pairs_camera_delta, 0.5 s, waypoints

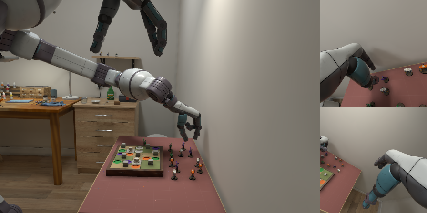R -76 -137 512, -3 98 19, 100 3 1, 119, tips 21 -14 152, 30 130 154, 6 130 155. L 133 131 978, 9 97 23, -94 16 -30, 11, tips 22 -36 153, 23 -80 155, 9 -54 93. Base. Camera 1181, 3 -98 -19

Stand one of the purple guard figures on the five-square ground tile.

R: position x=+0 y=-1 z=+0 | L: position x=+2 y=+55 z=-1 rotation rx=+0.4 ry=+4.2 rz=+0.9 thumb thumb_x=+0 thumb_y=+0 thumb_z=+0 index index_x=+0 index_y=+0 index_z=+0 middle middle_x=+0 middle_y=+0 middle_z=+0 | base forward=+0 left=+0 turn_left=+0.0
